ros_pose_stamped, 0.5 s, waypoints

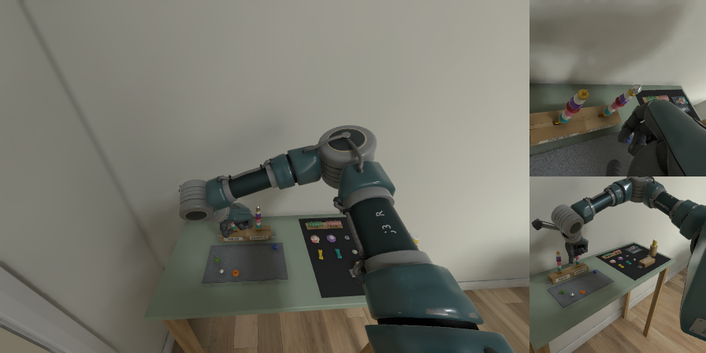R 529 -100 129, -1 0 -100, 43 -90 0, 12, tips 18 28 107, 17 67 109, 7 44 74, -10 41 66, -21 39 60. Base. Camera 137 -36 572, 79 -32 -53, -38 -93 0
pose: {position: {x: 0.5293, y: -0.1001, z: 0.1286}, orientation: {x: 0.976, y: 0.220, z: -0.003, w: 0.001}}
gripper: {position: 0.0123}
thumb: {thumb_x: 0.0178, thumb_y: 0.0278, thumb_z: 0.1069}
index: {index_x: 0.0172, index_y: 0.0666, index_z: 0.1092}
middle: {middle_x: 0.0066, middle_y: 0.0437, middle_z: 0.0743}
ring: {ring_x: -0.0098, ring_y: 0.0405, ring_z: 0.0660}
little: {little_x: -0.0215, little_y: 0.0389, little_z: 0.0597}
base: {forward: 0.0000, left: 0.0000, turn_left: 0.000}

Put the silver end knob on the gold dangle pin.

pose: {position: {x: 0.5293, y: -0.1001, z: 0.1286}, orientation: {x: 0.976, y: 0.218, z: -0.006, w: 0.000}}
gripper: {position: 0.0960}
thumb: {thumb_x: 0.0169, thumb_y: -0.0108, thumb_z: 0.1239}
index: {index_x: 0.0236, index_y: 0.1041, index_z: 0.1250}
middle: {middle_x: 0.0063, middle_y: 0.1049, middle_z: 0.1255}
ring: {ring_x: -0.0098, ring_y: 0.0405, ring_z: 0.0662}
little: {little_x: -0.0207, little_y: 0.0390, little_z: 0.0589}
base: {forward: -0.0007, left: 0.0006, turn_left: 0.000}
